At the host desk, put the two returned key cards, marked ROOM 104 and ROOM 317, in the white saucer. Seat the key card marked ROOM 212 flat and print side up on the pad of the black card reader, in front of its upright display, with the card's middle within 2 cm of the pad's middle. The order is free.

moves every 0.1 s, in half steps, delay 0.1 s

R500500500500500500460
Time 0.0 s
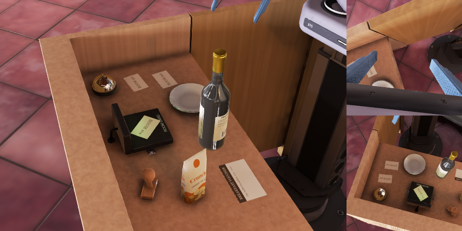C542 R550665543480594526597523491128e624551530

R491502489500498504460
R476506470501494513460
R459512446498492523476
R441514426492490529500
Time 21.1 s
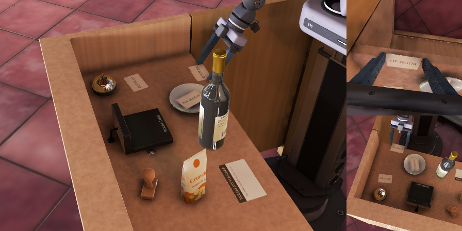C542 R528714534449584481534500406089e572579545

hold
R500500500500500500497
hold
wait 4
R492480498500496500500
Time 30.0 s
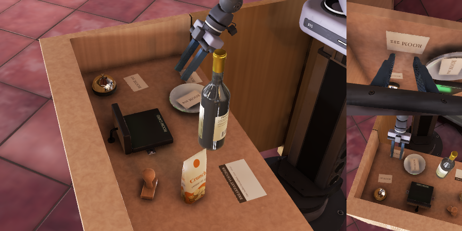C542 R508710524447582479536500407044e570580536

R502518499
R510510505499502498500
R521508510500504496500
R527510513502504492500
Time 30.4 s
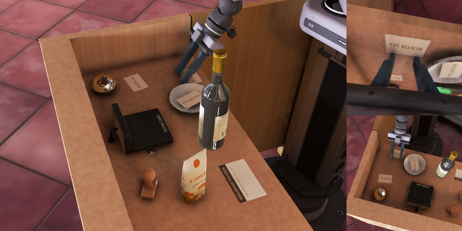C542 R508712524446582479537500407044e568582537

R529510512502504492500
R520510506
R514510503501502494500
hold
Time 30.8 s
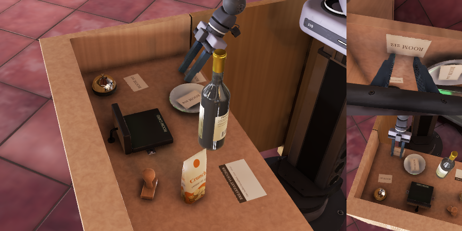C542 R511713526447583481535500406044e569581537

hold
R514508503
R520508506
R524506508
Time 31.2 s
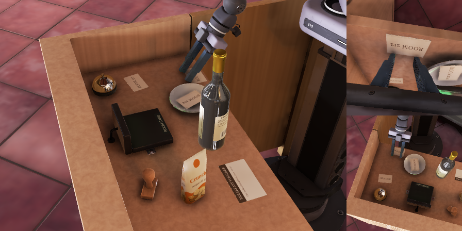C542 R512713526448583481535501406044e569580537

R526506507
R523506507
R518506505
R515506505
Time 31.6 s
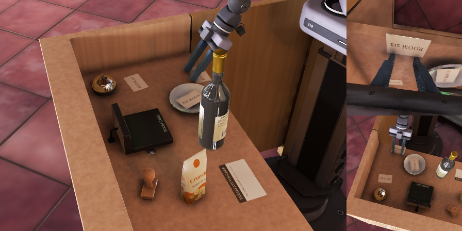C542 R516713527448583481535501406044e570580538

R512504504
R506494501
R502486499
R497488499
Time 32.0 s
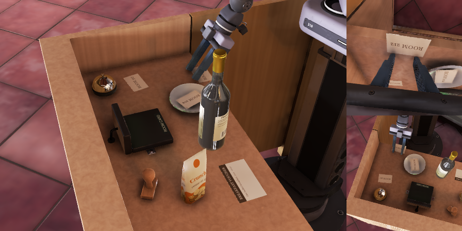C542 R517712528449584481535500406044e571579539

R500496500
hold
hold
R509498504500500500540
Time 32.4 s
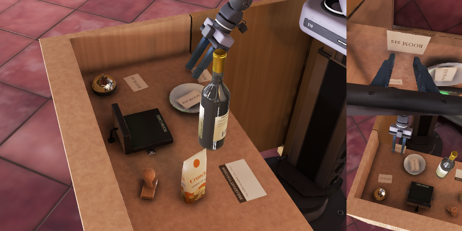C542 R517711528449584481535500406044e572577538

R518496505500500500540
R528496511500500500536
R536498513
R539500513
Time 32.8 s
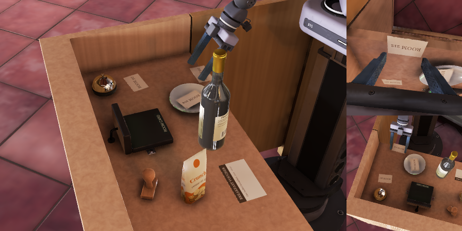C542 R522710529449584481535500406084e573576540

R536502513
R528508511
R521512508
R511516502
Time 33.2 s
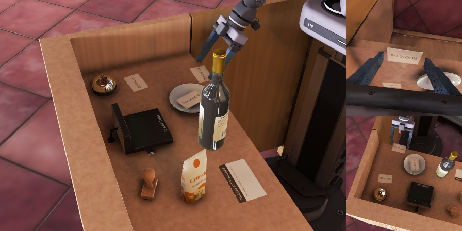C542 R529711532449584481535500406098e574576543

R504518502
hold
hold
R500500500
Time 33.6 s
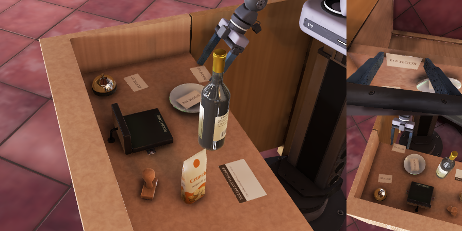C542 R529714532449584481535500406098e572578544

hold
R500502500500500500497
hold
R500500500
R500500500500500500497
hold
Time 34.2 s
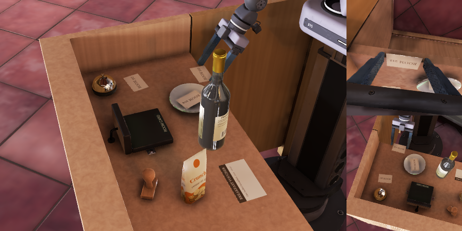C542 R529714532449584481535500406095e572578544

R500500500500500500497
hold
R500500500500500500497
hold
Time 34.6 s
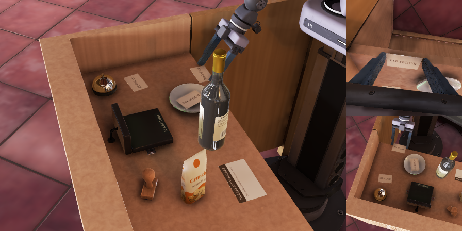C542 R529714532449584481535500406089e572578544

R500500500500500500497
hold
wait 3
R491480496500498500500
R480458491499494498500
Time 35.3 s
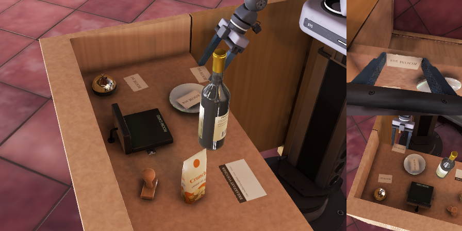C542 R529714532449584481535500406085e572578544

R456446478499490498500
R435448465500486500500
R425460448502486499500
R423470435502486499500
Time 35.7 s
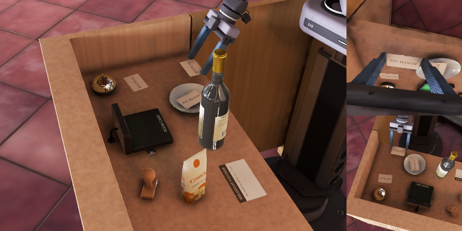C542 R521704528451584477541500409085e578571540

R429478425500486500500
R434486419499486498500
R439492415499486498500
R443494413500486500500
